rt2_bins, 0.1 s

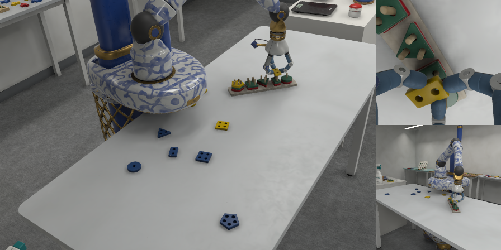R 242 474 55, 0 0 -100, 2 100 0, 23, tips 0 -23 131, 13 7 130, -17 10 132. Base. Camera 1133 -716 833, -64 51 -57, 66 75 -7

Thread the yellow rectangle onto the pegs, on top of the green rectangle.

0 128 128 126 128 128 126 242 128 128 128 128 128 128 128 128 128 128 128 128
